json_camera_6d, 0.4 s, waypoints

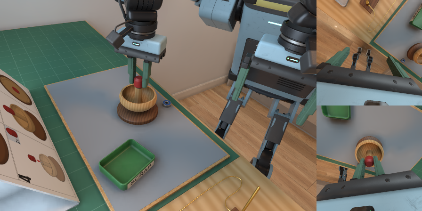R -49 -65 573, -9 78 62, -93 -28 22, 25. L 211 -1 430, -9 77 63, -86 -38 35, 110. Base. Camera 426, 9 -77 -63
{"right": {"position": [-0.049, -0.065, 0.573], "rotation": [-0.351, 0.558, -0.752, -0.932, -0.284, 0.224], "gripper": 0.025}, "left": {"position": [0.211, -0.001, 0.430], "rotation": [-0.506, 0.507, -0.698, -0.858, -0.379, 0.346], "gripper": 0.110}, "base": [0.000, 0.000, 0.000]}

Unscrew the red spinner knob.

{"right": {"position": [-0.051, -0.062, 0.575], "rotation": [-0.351, 0.563, -0.748, -0.932, -0.289, 0.220], "gripper": 0.036}, "left": {"position": [0.210, -0.001, 0.430], "rotation": [-0.506, 0.507, -0.698, -0.858, -0.379, 0.347], "gripper": 0.110}, "base": [0.000, 0.000, 0.000]}
